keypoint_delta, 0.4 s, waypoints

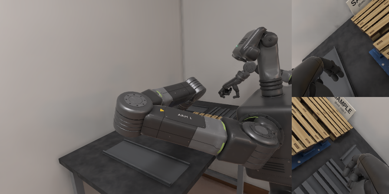R 490 376 1151, 0 100 0, -91 0 41, 27, tips 16 18 107, 16 76 108, 6 44 74, -10 40 66, -22 39 59. L 87 372 772, -3 100 -2, 76 1 -65, 60, tips 15 -9 124, 23 -84 126, 6 -84 125, -10 -40 66, -21 -39 59. Base. Camera 502, -2 27 96, 100 8 0

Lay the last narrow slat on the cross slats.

R500500500504501499496501502t500500500i500500500m500500500r500500500l500499500 L499503500503499496496499502t500500500i500500500m500500500r500500500l500500500 B500500500
